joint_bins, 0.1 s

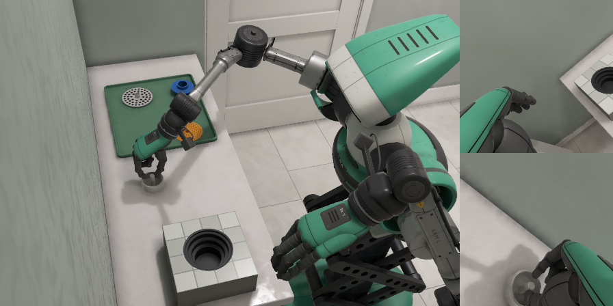R joints 118 33 -99 88 -107 66 -125, 647 -83 48, -1 0 -100, 100 10 -1, 9, tips 15 31 125, 15 66 126, 7 43 74, -10 40 66, -21 39 60. L joints 151 78 -79 99 96 -111 22, 400 397 325, 0 0 -100, -100 0 0, 96, tips 15 12 123, 21 -106 124, 4 -106 125, -13 -107 122, -28 -104 102. Torso joints 162. Base. Camera 648 807 1014, -16 -69 -71, -98 19 4

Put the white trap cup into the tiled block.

127 128 128 128 127 127 129 8 128 129 128 128 127 128 128 128 128 128 128 128 128 128 128 128 128 128 128 128 128 128 255 128 128 128 128 128 128 128 128 128 128 128 128 128 128 128 128 128 128 128
